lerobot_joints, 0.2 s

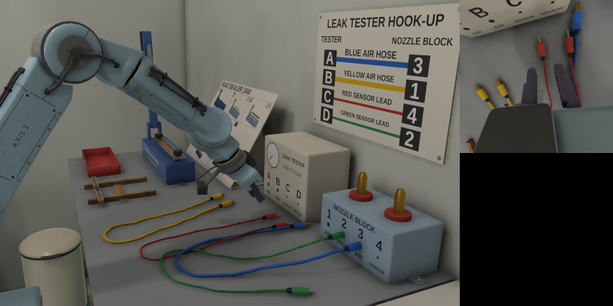R joints -17 30 -5 98 -22 23 22, 665 119 71, 56 -1 -83, -1 -100 0, 26. Torso joints 354. Base. Camera 251 -716 432, 38 89 -27, 92 -39 0
{"j1.pos": -16.9, "j2.pos": 29.6, "j3.pos": -4.7, "j4.pos": 98.3, "j5.pos": -22.1, "j6.pos": 23.2, "j7.pos": 22.1, "grip.pos": 36, "t1.pos": 353.6, "forward.pos": 0.0, "left.pos": 0.0, "turn_left.pos": 0.0}

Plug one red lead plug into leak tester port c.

{"j1.pos": -16.6, "j2.pos": 31.5, "j3.pos": -4.7, "j4.pos": 97.4, "j5.pos": -21.9, "j6.pos": 22.0, "j7.pos": 22.3, "grip.pos": 36, "t1.pos": 353.6, "forward.pos": 0.0, "left.pos": 0.1, "turn_left.pos": 0.0}
